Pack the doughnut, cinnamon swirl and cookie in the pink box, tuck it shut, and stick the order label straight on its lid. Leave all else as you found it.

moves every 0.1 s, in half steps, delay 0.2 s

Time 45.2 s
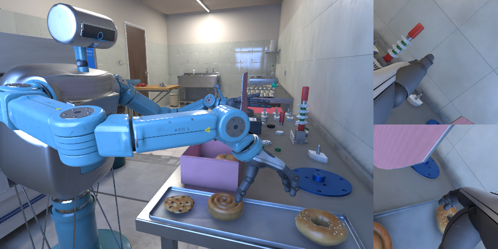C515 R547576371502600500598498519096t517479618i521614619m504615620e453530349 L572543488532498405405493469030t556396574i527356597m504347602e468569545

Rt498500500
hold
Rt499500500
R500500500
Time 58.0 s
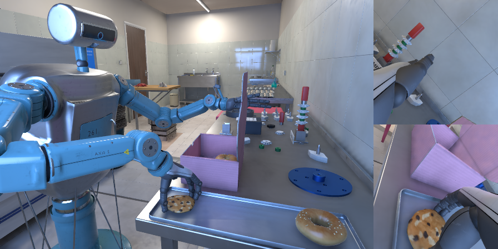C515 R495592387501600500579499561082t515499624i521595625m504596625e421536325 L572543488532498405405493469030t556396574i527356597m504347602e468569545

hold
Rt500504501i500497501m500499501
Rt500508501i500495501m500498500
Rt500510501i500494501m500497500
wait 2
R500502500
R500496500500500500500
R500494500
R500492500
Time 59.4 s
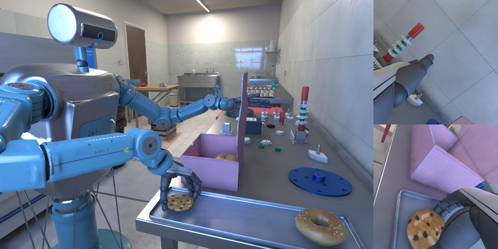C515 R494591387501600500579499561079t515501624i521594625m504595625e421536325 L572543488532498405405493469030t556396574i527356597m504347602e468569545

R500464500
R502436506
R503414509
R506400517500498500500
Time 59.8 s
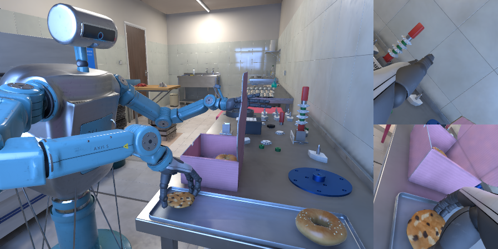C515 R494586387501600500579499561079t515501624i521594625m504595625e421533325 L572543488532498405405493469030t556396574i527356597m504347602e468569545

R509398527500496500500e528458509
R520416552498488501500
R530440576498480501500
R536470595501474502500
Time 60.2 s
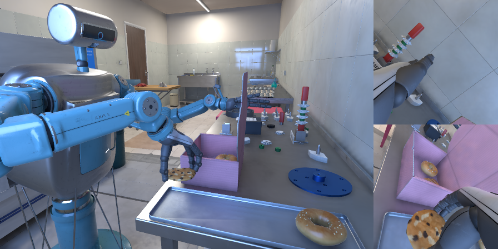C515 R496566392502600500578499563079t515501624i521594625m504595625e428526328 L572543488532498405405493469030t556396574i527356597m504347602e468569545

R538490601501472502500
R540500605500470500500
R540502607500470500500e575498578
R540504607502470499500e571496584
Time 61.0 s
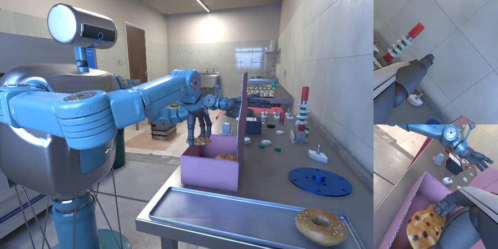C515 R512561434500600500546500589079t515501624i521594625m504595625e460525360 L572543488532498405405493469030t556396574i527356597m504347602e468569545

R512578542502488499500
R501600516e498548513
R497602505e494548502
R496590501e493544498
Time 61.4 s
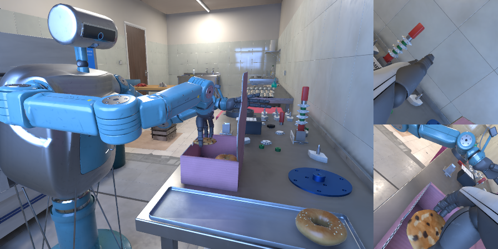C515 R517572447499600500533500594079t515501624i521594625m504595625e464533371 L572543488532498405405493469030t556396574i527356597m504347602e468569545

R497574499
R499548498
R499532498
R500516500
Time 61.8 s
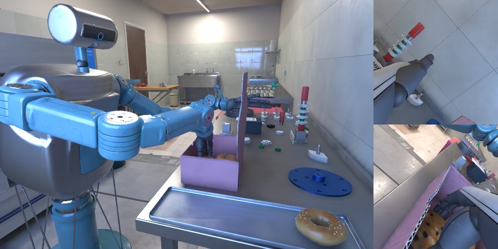C515 R516590448500600500534500594079t515501624i521594625m504595625e462541371 L572543488532498405405493469030t556396574i527356597m504347602e468569545

hold
hold
Rt500504500i500497500m500498500
R498500501t500499500i500499500m500499500
Ri500501500m500501500
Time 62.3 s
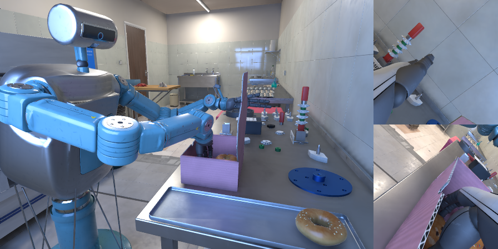C515 R516593448500600500534500594080t515500624i521595625m504595625e462542371 L572543488532498405405493469030t556396574i527356597m504347602e468569545

R500494500t500499500i500502500m500502500
R500474500t500499500i500503500m500503500
R500448500t500497500i500503500m500503500
R500422500t500492500i500507500m500507500
R500404500i500505500
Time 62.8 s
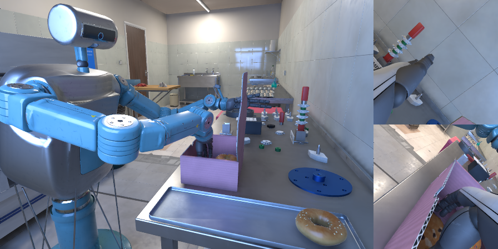C515 R516587448500600500534500594085t515498624i521598625m504597625e463539371 L572543488532498405405493469030t556396574i527356597m504347602e468569545

R500392500504504501500e504444494
R500392500511508502500e500448487
R503400501527518506500e494472475
R503414501541528509500e485498461
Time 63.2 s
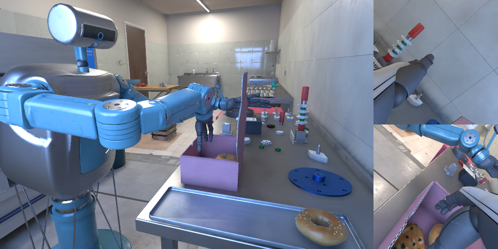C515 R516566448500600504536497593096t515491624i521603625m504603625e463529369 L572543488532498405405493469030t556396574i527356597m504347602e468569545

R504426501548532511500e478514453
R501434502550534511500
R501442502550534511500
R501442502550534511500
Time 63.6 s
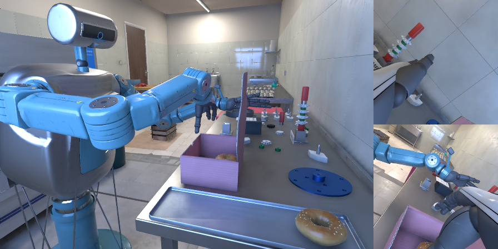C515 R516549450497593535556472578096t515491624i521603625m504603625e460530361 L571543488532498405405493469030t556396574i527356597m504347602e468569545

R501442502550534511500
R501440502550534511500
R501442504550534511500
R497444505551532512500
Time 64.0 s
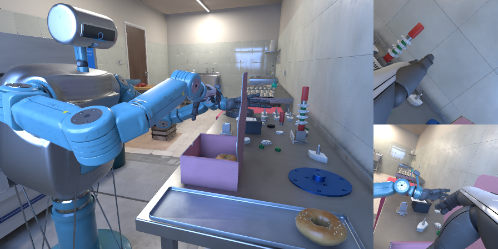C515 R517536451504575566575454548096t515491624i521603625m504603625e455534353 L572543488532498405405493469030t556396574i527356597m504347602e468569545

R496444508553532512500
R496444508550534511500
R499442509550534511500
R503442508552534510500
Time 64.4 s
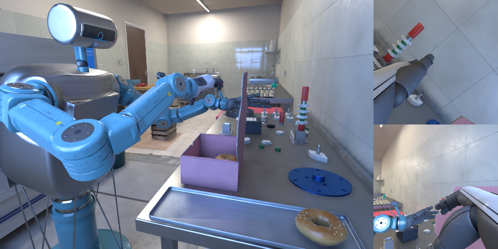C515 R516523453517548586586450511096t515491624i521603625m504603625e452544353 L572543488532498405405493469030t556396574i527356597m504347602e468569545

R510444505552536510500
R519448500551536512500
R536454494551536512500e508542586
R553462488550534511500e514512565
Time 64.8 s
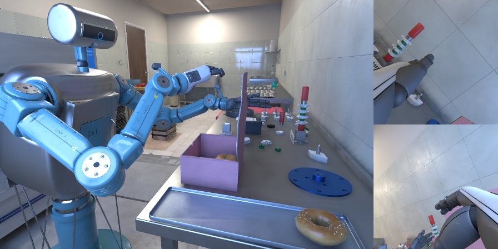C515 R519510454537517591587460472096t515491624i521603625m504603625e453562370 L572543488532498405405493469030t556396574i527356597m504347602e468569545

R563472485543530509500e515494545
R560482484534524507500e515488533
R537490490520514504500e510490518
R513496496e504496507
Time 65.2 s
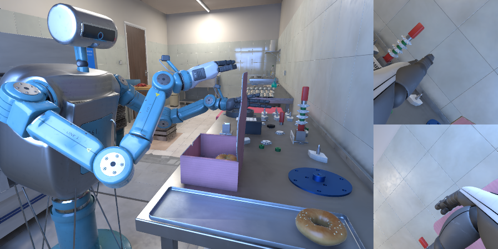C515 R531503451555493583581479445096t515491624i521603625m504603625e456562381 L572543488532498405405493469030t556396574i527356597m504347602e468569545

hold
hold
hold
Rt505503501i500503499
Rt532521501i501508497m500508500
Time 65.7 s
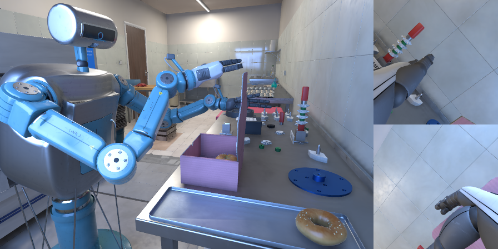C515 R533502450557490581579481442096t515491624i521603625m504603625e456561382 L572543488532498405405493469030t556396574i527356597m504347602e468569545

Rt555551489i503524487m500525495
Rt554577469i505535476m500535489
Rt520587454i504531477m500533484
Rt488569459i503519483m500522487
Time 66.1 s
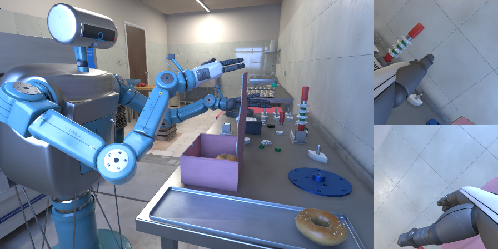C515 R533502450557490582579481442075t569534615i524623615m504627621e456562382 L572543488532498405405493469030t556396574i527356597m504347602e468569545

Ri501506493m500514489
Rt488513493i501503496m501509492
Rt491505499
R500512500
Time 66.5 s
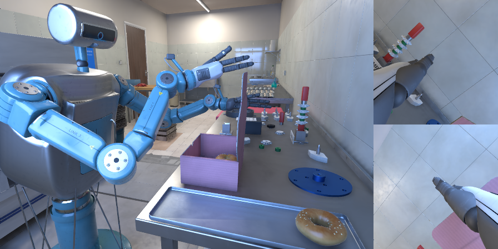C515 R533502450557490582579481442030t560602575i526641599m504651605e456562382 L572543488532498405405493469030t556396574i527356597m504347602e468569545

R500532500i500501499m500500499
R491538503
R475530506t501500500
R465524510
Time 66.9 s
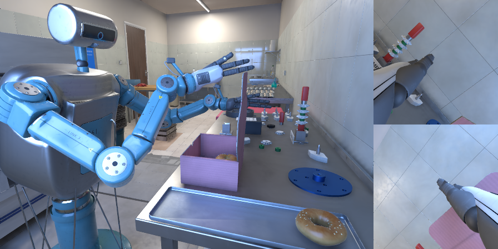C515 R532507450557490582579481442029t556604575i527644597m507652603e454565382 L572543488532498405405493469030t556396574i527356597m504347602e468569545

R465526510
R473528509t497501500m492502499e484522501
R485530505m489502498
R475540506m486502499
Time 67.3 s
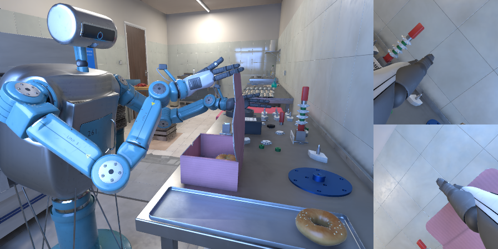C515 R525510453557490582579478443030t557603575i527644597m514653602e451570382 L571543488532498405405493469030t556396574i527356597m504347602e468569545

R441558518t499500500m484498502
R434576522t502500500m482497503e443564517
R458586514m479501499e442558509
R484576508m484502496e450544502
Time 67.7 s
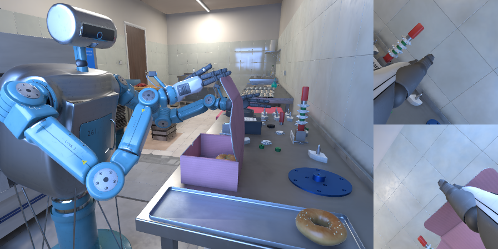C515 R514518456557491581578477442029t554604575i527643597m511652604e443578383 L571543488532498405405493469030t556396574i527356597m504347602e468569545

R497568503t501500500m489503494e455534498
R506562500m493503494e461526496
R514554497m494503494
R517546494t501500500m495503493
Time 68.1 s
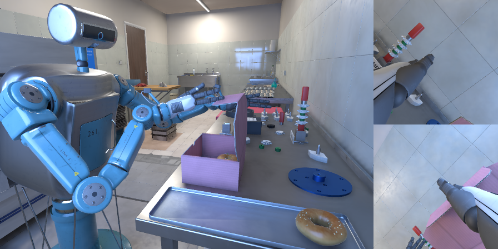C515 R512532457557490581579480442029t557604575i527643597m499651605e434586383 L571543488532498405405493469030t556396574i527356597m504347602e468569545

R519538494t499500500m495502494
R503522495m496502494 L501502497
R476500498t499500500m497502495 L502500493
R449482498t499501500m497501498e487506494 L502500489
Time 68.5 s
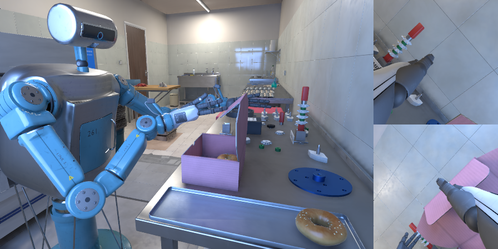C515 R514538456557490582579480442030t557603574i527643597m499653600e431588383 L572543488532498405405493469030t556396574i527356597m504347602e468569545

R430472498t498501500m498500499e485508494 L504500486
R434474478501504504500t499501500m502500501e481508487 L503500484
R456480443504510507500m506502500e478506474 L503498484
R482490415506514511500m506502501e477500457 L503498484
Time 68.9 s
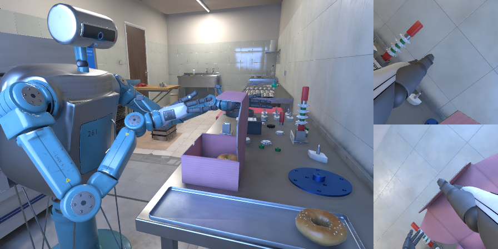C515 R502534454558491581579482441030t555604575i527643597m498654598e427590381 L572543485532498405405493469030t556396574i527356597m504347602e469569543

R505502401506516513500m504500503e478496448 L503502484
R516504397508516512500t501500500m502497504e479492444 L503500484
R520506396508516512500m501497504e479490444 L503500484
R520506396506516513500e480486446 L503500484
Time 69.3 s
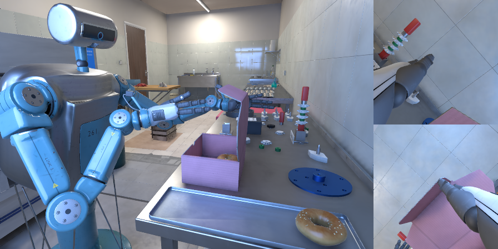C515 R501533434567492574573491432030t555604574i527643597m504655600e423589371 L573543482532498405405493469030t556396574i527356597m504347602e470569541

R518506397506518513500t501500500e480482446 L502502482
R525506399506518513500t501500500 L503500484
R539508404506516511500 L503500484
R558512417505512509500t501500500 L503502484
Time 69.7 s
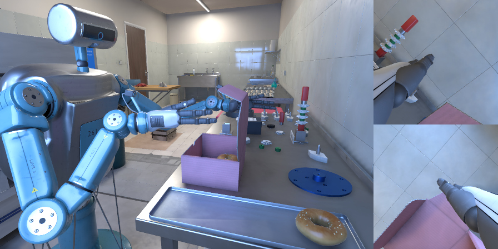C515 R506535412576496565565501424030t557603574i527643597m504654602e418585359 L573543479532498405405493469030t556396574i527356597m504347602e471570538

R577516434504510507500t499500500e518478477 L505502484
R589516451 L505500484
R598518465t497501500 L503500484
R603518474t499501500e549482513 L503500484
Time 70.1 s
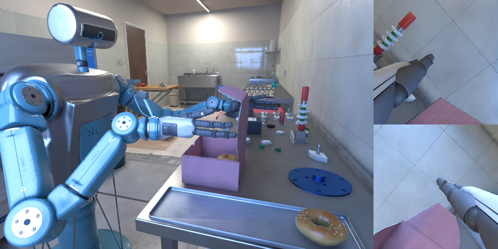C515 R521538398580498560560506420030t557603574i527643597m504654602e421581354 L574543475532498405405493469030t556396574i527356597m504347602e472570536

R605518479e554478517 L503500484
R597518482t502499500e553478520 L504500486
R582516485t501500500e545480521 L502500489497500499500
R556510490t499500500 L501500491
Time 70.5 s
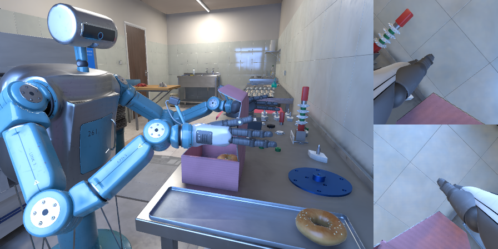C515 R542541392580497560560507420030t556604574i527643597m504654602e431576357 L575543472532498405405493469030t556396574i527356597m504347602e473570533

R527504497 L501500496500500500500
hold
Rt499500500
Rt499501500
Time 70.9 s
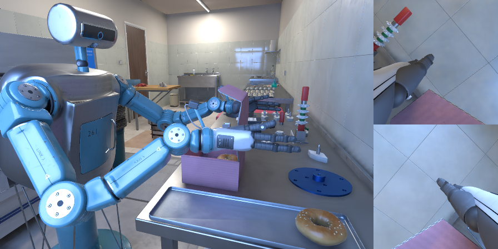C515 R550543391580497559560506420030t556604574i527643597m504654602e436574359 L575543471532497405405493469030t556396574i527356597m504347602e473570532

Rt501500500
hold
R502502506500502500500 L499500492
R506502519500504500500 L501502477500502500500
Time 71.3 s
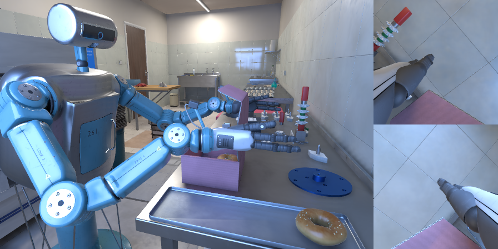C515 R549543391580497559559506420030t556604574i527643597m504654602e436575359 L575543471532497405405493469030t556396574i527356597m504347602e473570532

R502502525 L496502476500504500500
R488500521 L484502489
R473502515 L469502502t501500500
R466504518 L461504505
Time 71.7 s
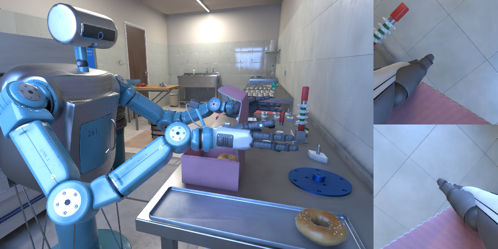C515 R549543395582498558558506419030t556604574i527643597m504654602e436576363 L574543467530497405405493470030t556396574i527356597m504347602e473571531

R465506520e481516500 L461506503t499500500
R468508524e482516502 L462508500
R467510526 L458510500
R462512530 L451512500t499499500
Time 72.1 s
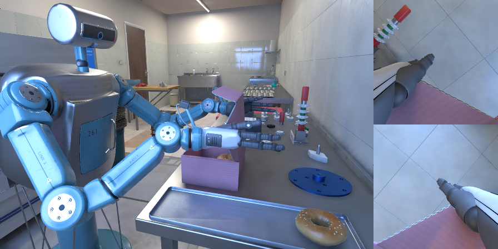C515 R542544398581497558558506419030t557604574i527643597m504654602e432580362 L566544469530497405405493471029t555396574i527356597m504347602e468575534

R460514537 L447514495
R460514545 L446514489
R467512551e487522532 L444514479t500500501
R474512555e493518536 L446512472t501501501
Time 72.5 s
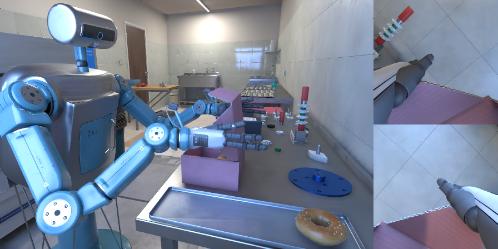C515 R534546404581498558558506419030t557604574i527643597m504654602e427584366 L556546469530498405405493471029t555396574i527356597m504347602e460581535

R482510559e500516542 L452510464t499500501
R490508558 L459506459t497499500
R497506554 L465506459t499500500
R501506548 L472506461500500500500t501500500
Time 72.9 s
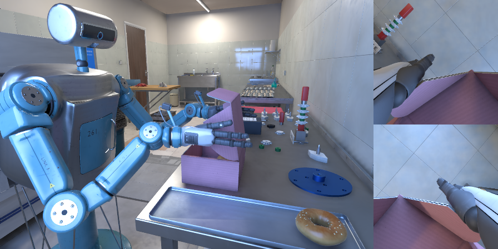C515 R530548416581498558558506419030t557604574i527643597m504654602e427588374 L545548462530498405405493470029t555396575i527356597m504347602e454588530

R503498522492496501500t499500500 L491498480507504496500
R507480477479488501500 L519480513517512488500
R510462442464480500500t498500500e523440380 L541464539530520477500t502501500
R510452429451474500500e522406351 L551452550540528469500t499500500
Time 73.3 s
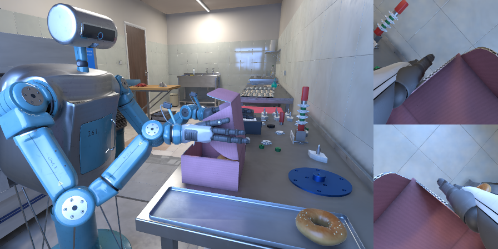C515 R530547420579502561561501421030t556604574i527643597m504654602e429587374 L544547459526502404404498474030t557397575i527356597m504347602e455587530

R510450435444470502500t498500500 L548450547546530468500t500500499
R511452452439468502500t500500501 L542452537545530466500
R513460468439466502500t501500500 L532458521547532465500t500499500
R514464478442466503500 L525460511547532465500
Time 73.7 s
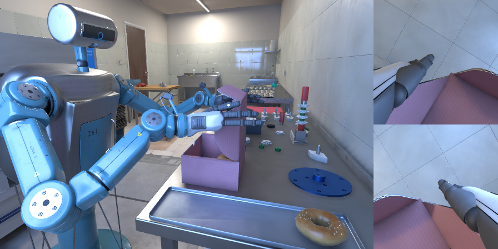C515 R532538408565528570576474440030t554604574i527643597m504653602e433565346 L552539467509528405403525498030t556396574i527356597m504347602e470562550

R514464485442468503500t501500500 L518462502547534465500
R515462489441468501500 L516464499547534465500t497499500
R516464490441468501500 L516464497549534464500t494498500
R514466491441468501500 L516466497549532462500t499500500
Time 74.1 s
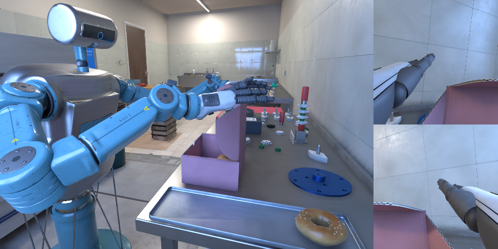C515 R534532404549558565586456475030t556604574i527643597m504653602e436539335 L557532469498558418416543532030t557397574i527356597m504347602e480549545

R513466494439466501500t501500500 L514466497547532463500
R513464496439466501500 L514468497547532465500t495498500
R511468496446468501500 L514468497546530468500t501500500
R508474497454472501500 L512474498539526472500t498499500
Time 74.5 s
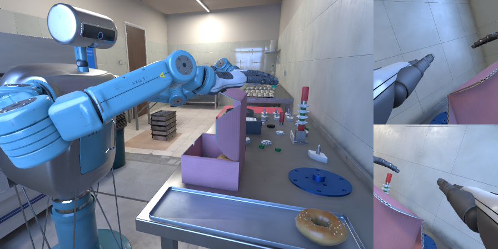C515 R537526401535583544588455515030t557603574i527643597m504653602e442522338 L560526469500582443439545565030t555396574i527356597m504347602e489533535

R504484499466482501500t498501500 L508482497527518480500t502501500
R503492501483492499500
L500498500503502497500
Rt501500500 Lt501500500
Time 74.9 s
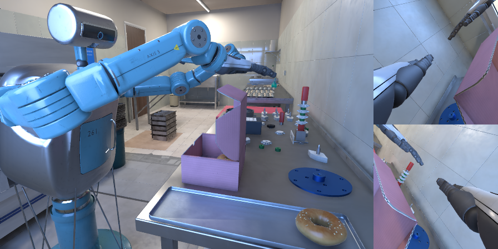C515 R538522400529592528585462537030t556604574i527643597m504653602e447515343 L562522470506592460455538581029t555396574i527356597m504347602e491522527

L500500500
hold
Rt499500500 Lt510507504i499505505m500502502
Rt498501500 Lt522532520i497513513m500513511
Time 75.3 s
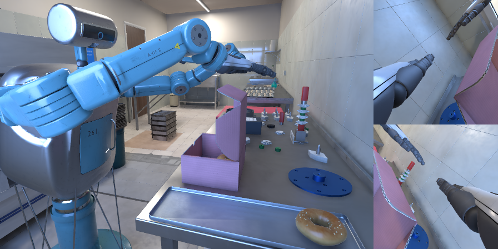C515 R538522400530592527584462537030t557603574i527643597m504653602e447515343 L562522470506592460455538581029t556396574i527356597m504347602e491522528

Lt514562538i495527522m500524517
Rt500501500 Lt481586545i496528520m500538519
Rt499500500 Lt447585532i497519512m500528512
Rt501500500 Lt450559514i499514507m500520507
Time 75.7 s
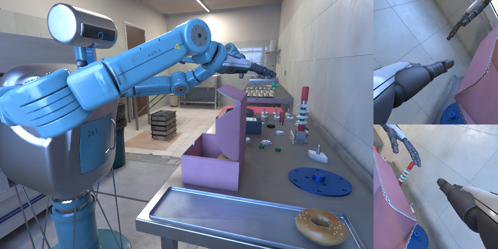C515 R538522400530592527584462537030t556604574i527643597m504653602e447515343 L562522470506592460455538581060t572451610i522380617m504371619e491522528

Lt467529501m500510502
Lt489515497
Lt491506498
Rt499500500
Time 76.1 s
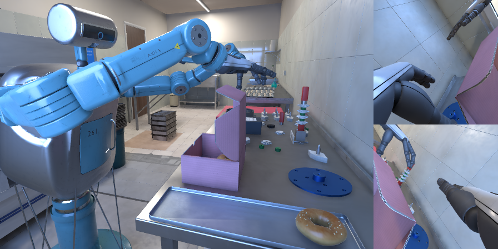C515 R538522400530592527584462537030t556604574i527643597m504653602e447515343 L562522470506592460455538581096t522508624i521393624m504392625e491522528

Rt509492504i499495505m500498502
Rt522467521i497485515m500488511
Rt514437538i496476520m500473518
Rt481414546i495469521m500461519
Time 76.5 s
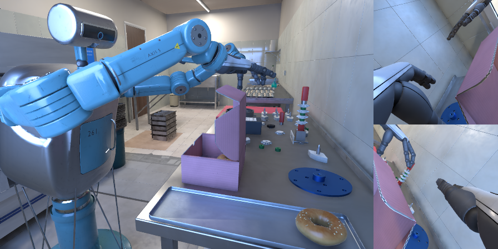C515 R538522400530592527584462537034t566595579i526638603m504650606e447515343 L562522470506592460455538581096t516512623i521394624m504393625e491522528

Rt442413531m500468513
Rt449441513i498485507m500480505
Rt465468499m500491501
Rt486488497
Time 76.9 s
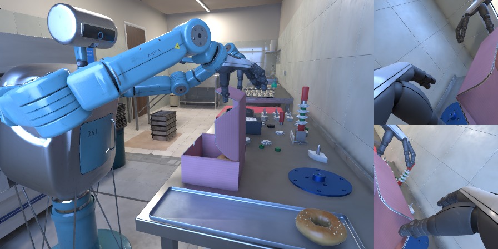C515 R538522400530592527584462537095t530499626i521608623m504610625e447515343 L562522470506592460455538581096t516512623i521394624m504393625e491522528

Rt493496498
hold
hold
Rt499499500
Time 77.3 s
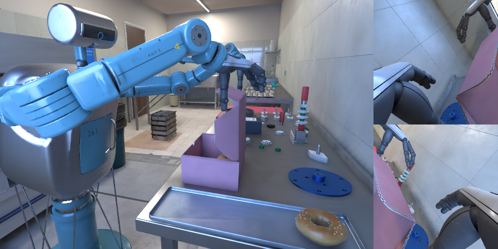C515 R538522400530592527584462537096t516488623i521605624m504606625e447515343 L562522470506592460455538581096t516512623i521394624m504393625e491522528

hold
hold
hold
R505530503502500506500t500505501i500491501m500495500 L504530494502500506500t500494501i500504501m500505500
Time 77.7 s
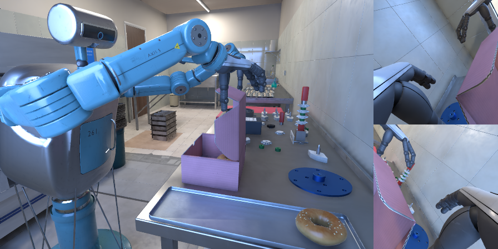C515 R538522400530592527584462537096t515487623i521605624m504606625e447515343 L562522470506592460455538581096t516512623i521394624m504393625e491522528

R509558508503500509500 L504558488503498509500i500505501m500506500
R505560515503500508500t500504501m500494500e505518503 L495560485t500493501i500505501m500506500
R491538524t500506500m500494500 L479538488i500506500m500506500
R481516536t500506501i500498500m500499500 L463516485i500504500
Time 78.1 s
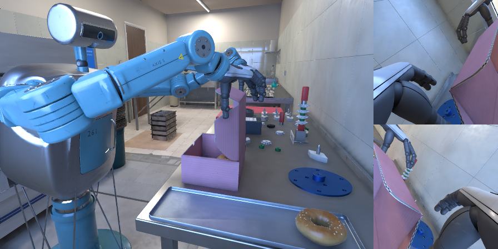C515 R539531402525592529586465537092t515492624i521597625m504601625e448519343 L562531468503592462453535581093t516506624i521399625m504399625e491526527

R480506547t500509502i500496501m500498501 L456506477
R486502553t501501500i500501500m500498500 L458504463501502502500
R491502554499500498500m500498500 L460504463499500498500
R472512543495500485500 L452512482495500485500t501501499i500501500e479538545
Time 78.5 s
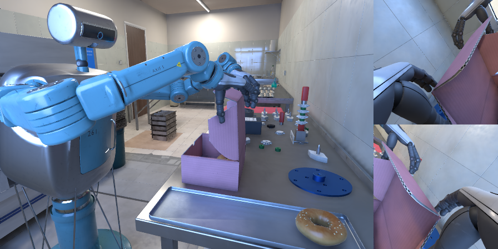C515 R535533411525592529586465537084t513497625i521594626m504598626e448519344 L554533463503592462453535581087t514504625i521403625m504403625e489533532

R448522532490500470500t503501500 L441520507488500470500t502495502i500504501m500502501e459560579
R438528523488500464500t504502501 L439528519486500465500t502497500i500500501m500500501
R448534520488500466500t504503501 L446532516488502466500t503496500i500499500
R457536517492500469500t505502501 L456534513490502470500t503496500m500499500
